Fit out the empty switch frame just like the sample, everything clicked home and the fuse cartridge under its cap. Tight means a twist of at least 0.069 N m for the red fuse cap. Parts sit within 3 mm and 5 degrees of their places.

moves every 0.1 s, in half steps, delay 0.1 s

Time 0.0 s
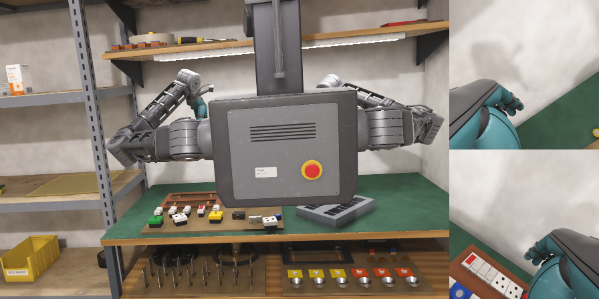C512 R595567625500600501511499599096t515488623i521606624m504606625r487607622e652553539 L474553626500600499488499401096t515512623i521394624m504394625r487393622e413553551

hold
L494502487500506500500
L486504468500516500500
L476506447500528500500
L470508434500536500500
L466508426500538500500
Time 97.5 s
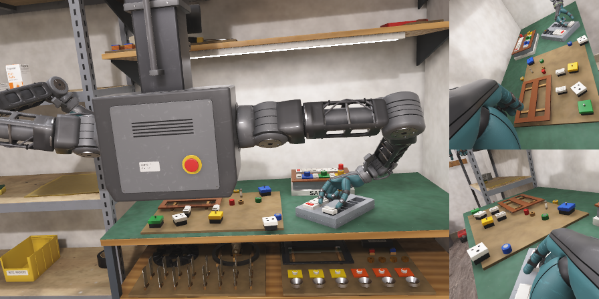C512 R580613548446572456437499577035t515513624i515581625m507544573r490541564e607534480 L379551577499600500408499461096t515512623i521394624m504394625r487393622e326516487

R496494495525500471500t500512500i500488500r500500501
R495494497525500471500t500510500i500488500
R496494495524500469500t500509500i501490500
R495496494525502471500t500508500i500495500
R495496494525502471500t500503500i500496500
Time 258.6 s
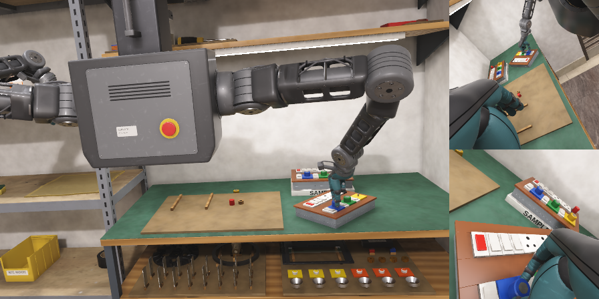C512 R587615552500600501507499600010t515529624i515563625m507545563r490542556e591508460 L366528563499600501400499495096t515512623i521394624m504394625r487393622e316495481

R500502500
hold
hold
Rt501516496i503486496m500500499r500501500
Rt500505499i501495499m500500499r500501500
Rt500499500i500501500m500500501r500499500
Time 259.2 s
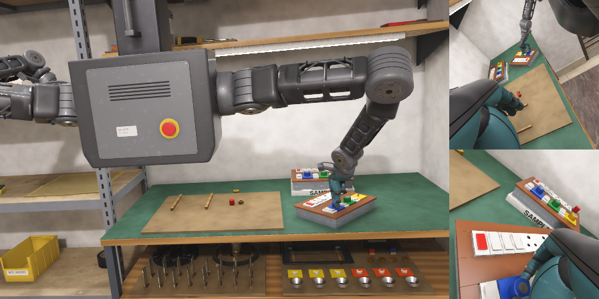C512 R587615552500600501507499600011t515528624i516563625m507545563r490543556e591508460 L366528563499600501400499495096t515512623i521394624m504394625r487393622e316495481

Rt500497500i499503500m500500501r500499500
Rt500496500i499505500
Rt500495500i499506500m500500502r500499504
Ri500505500m500499507r500499505
Rt500498500m500498508r500500506
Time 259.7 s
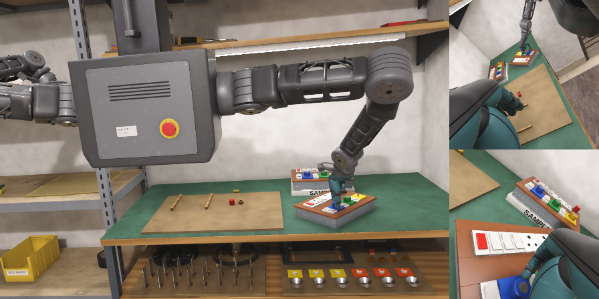C512 R587615552500600501507499600019t515523624i515569625m507544565r490541558e591508460 L366528563499600501400499495096t515512623i521394624m504394625r487393622e316495481

Rm500499507r500499506
Rm500500504
R500496500r500499503
R500478500
R500462497500504500500m500500501
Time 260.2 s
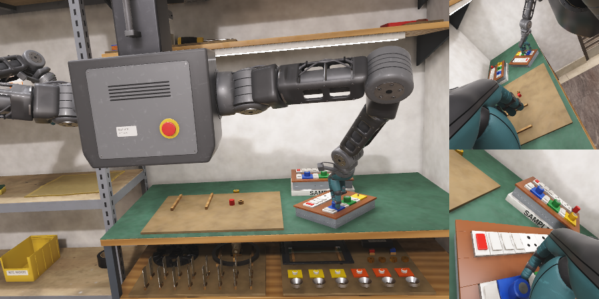C512 R586615552500600501507499600020t515522624i515571625m507543573r490540565e591508460 L366528563499600501400499495096t515512623i521394624m504394625r487393622e316495481

R497468484498516501500
R492484472497528500500
R489500472499528498500
R490508479500522500500
R497516487500512500500
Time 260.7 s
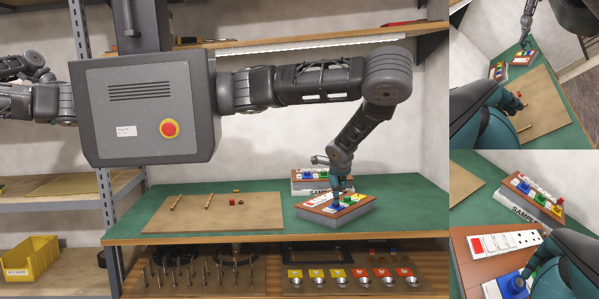C512 R585610547500600500524500597020t515522624i515571625m507543574r490540566e587508451 L366528563499600501400499495096t515512623i521394624m504394625r487393622e316495481

R501520492
R501522492
R501528486
R502534480i499502501
R502540477i499503502
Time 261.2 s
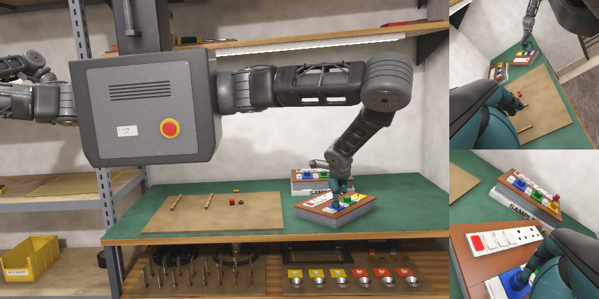C512 R585612547500600503527497596019t515522624i516569624m507543574r490540566e585511448 L366528564499600501400499495096t515512623i521394624m504394625r487393622e316495481

R502540475
Ri499505503
hold
R502540477i498506503
R500538479i498506503
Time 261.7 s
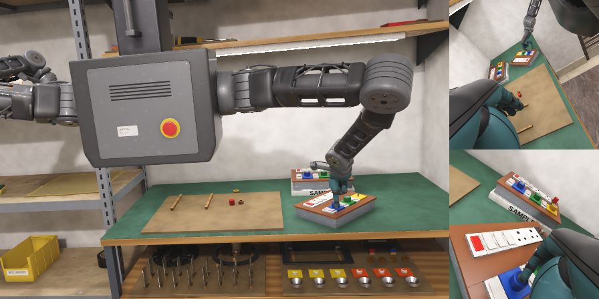C512 R585612547501600506527494596019t515522624i516569624m507543574r490540566e584512447 L367529564499600501400500495096t515512623i521394624m504394625r487393622e316495481

R501528483i498507503
R501516489
R499508496i498507502e510496518
R498498501i498507502e508492512
R500476503e502482506
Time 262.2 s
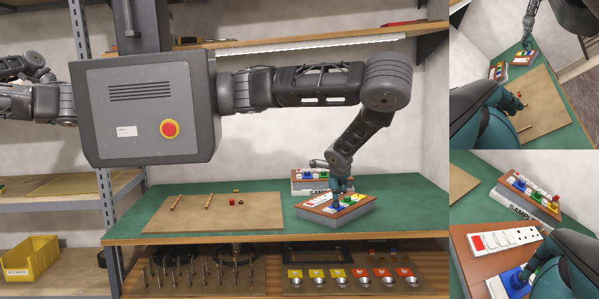C512 R585611546500600502528498596020t515522624i515571626m507543574r490540566e585511448 L366529564499600501400499495096t515512623i521394624m504394625r487393622e316495481

R497456508496498501500i499504500e498474501
R476456531497488500500i501497498e510476518
R452472554498476501500t500499500i501496498e525492547
R434490577500468500500t500498500
R427504584500466500500
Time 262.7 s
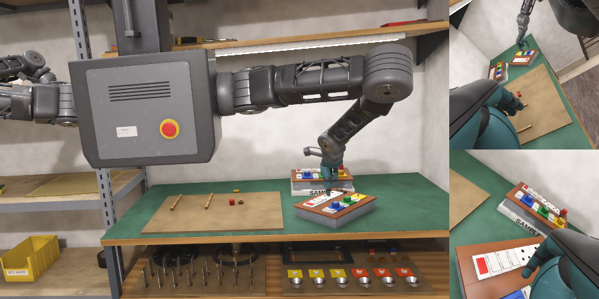C512 R578603554500600500516500599021t515522624i515573626m507543574r490540566e587507452 L366528563499600501400499495096t515512623i521394624m504394625r487393622e316495481

R425510585500466500500
R426510586500464500500
R426510586500464500500
R425510585501464502500
R425510585501464502500
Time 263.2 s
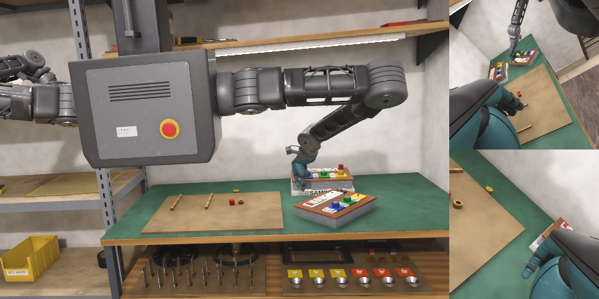C512 R556605579500600500481500598023t515520624i515573626m507543574r490540566e597515483 L366528563499600501400499495096t515512623i521394624m504394625r487393622e316495482

R427510584500464500500
R426510586500466500500e490524611
R426510586500466500500e481518613
R426510586503464500500e473518610
R427510584501464502500e466514605
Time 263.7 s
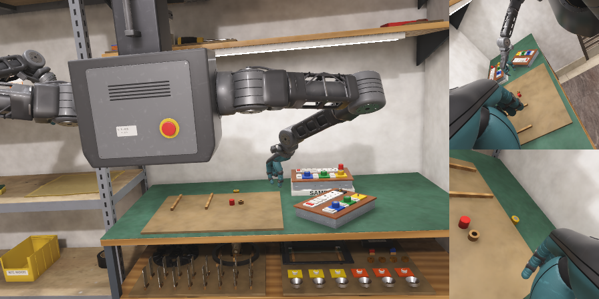C512 R539608600500600499453500588023t515520624i515573626m507543574r490540566e595521507 L366528564499600501400499495096t515512623i521394624m504394625r487393622e316495481

R427510584500464500500
R426508586502464499500
R425510585501466502500
R427512584501466502500
R427512584500464500500
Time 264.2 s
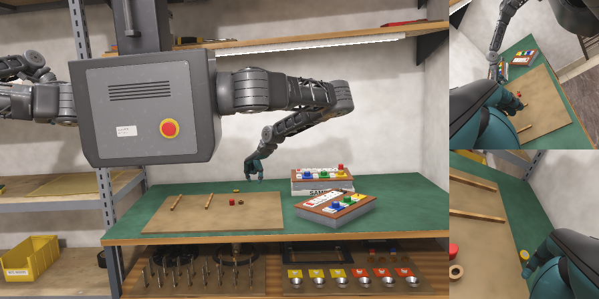C512 R518611625499600500425500567023t515520624i515573626m507543574r490540566e579528539 L366528563499600501400499495096t515512623i521394624m504394625r487393622e316495481

R427510584502464499500
R433512576503468500500
R445518562503474500500
R469528537500484500500
R489534515
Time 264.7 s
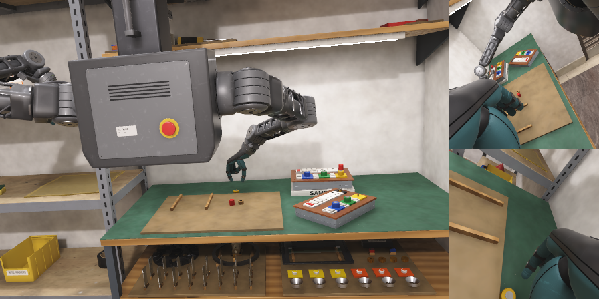C512 R502614642499600500411499546023t515520624i515573626m507543574r490540566e560537554 L366528563499600501400499495096t515512623i521394624m504394625r487393622e316495481

R501528502
hold
hold
hold
R500518500503500500500e496502501
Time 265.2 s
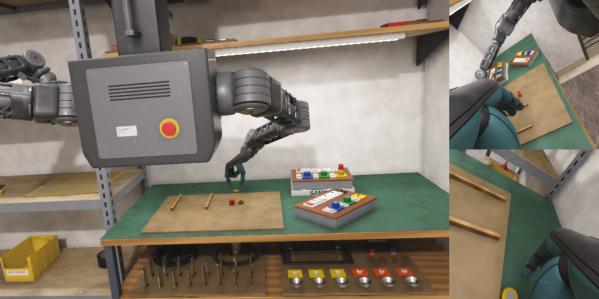C512 R502618643499600500411500545023t515520624i515573626m507543574r490540566e555540556 L366528564499600501400499495096t515512623i521394624m504394625r487393622e316495481

R500534500504498502500
R500540500503498500500
R500536500
R500520500
R500506500
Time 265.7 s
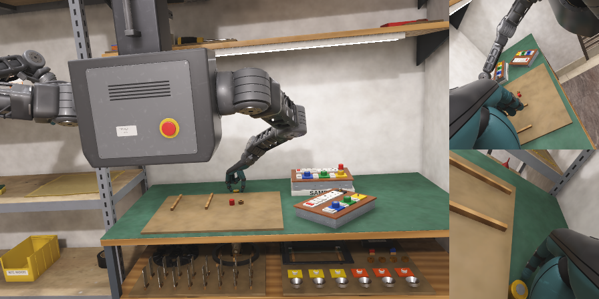C512 R502626643499600502410499544023t515520624i515573626m507543574r490540566e552544556 L366528563499600501400499495096t515512623i521394624m504394625r487393622e316495481

hold
Rt500505500i500494500
Rt500511500
Ri500494500
Rt500504500i500493500
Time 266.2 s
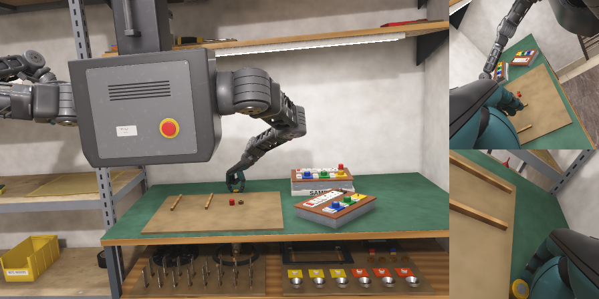C512 R502626643499600502410499544012t515528624i515568626m507543574r490540566e552544556 L366528563499600501400499495096t515512623i521394624m504394625r487393622e316495481

Ri500497500
Rt501506498i502491497m500500499r500500499
Rt502516495i503485495m500500497r500500497
Rt502522493i503480493
R500498500m500500497r500500497
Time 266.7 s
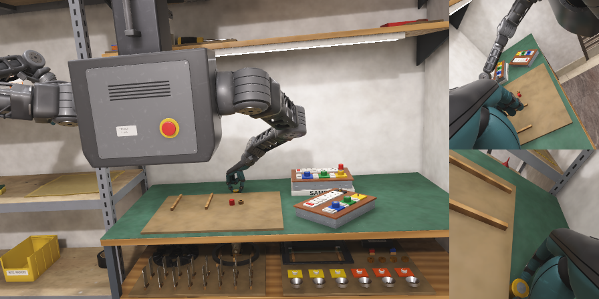C512 R502626643499600502410499544009t515529624i516564625m507543572r490540563e552544556 L366528564499600501400499495096t515512623i521394624m504394625r487393622e316495481

R500478500m500500497r500500497
R506458498t503520493m500500497
R530450485500502500500m500500497r500500497
R557456468500506500500
R578470452500508500500t502519494m500500497r500501497e583468453
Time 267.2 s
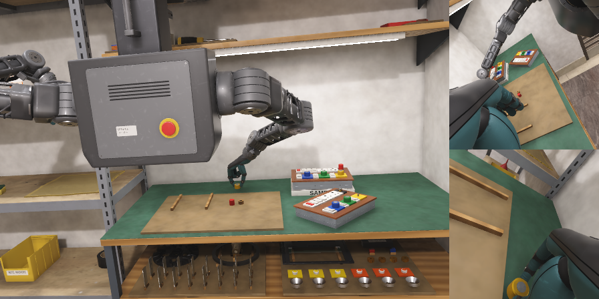C512 R506618641500600502411499545009t515530624i515565625m507543568r490540560e557540554 L366528564499600501400499495096t515512623i521394624m504394625r487393622e316495481

R588482446500506500500e580472443
R591488443498506501500m500500497r500501498e573480438
R592490445498508501500e566482433
R592490445500508500500m500501498r500501499e559484431
R592488445500506500500e552484432
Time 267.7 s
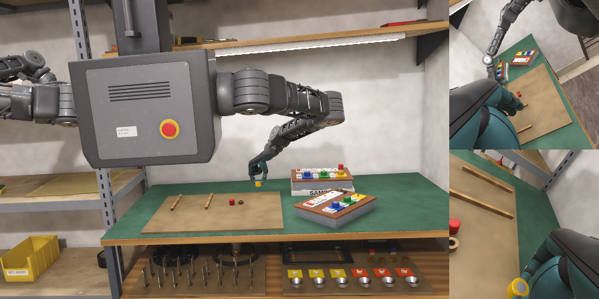C512 R532613625500600503415498552009t515530624i515565625m507544564r490542557e581533535 L366528563499600501400499495096t515512623i521394624m504394625r487393622e316495481

R591490443500506500500e546480434
R591490443499508498500
R592490445500508500500
R592490445498508501500
R592490445498508501500m499501499r500501499
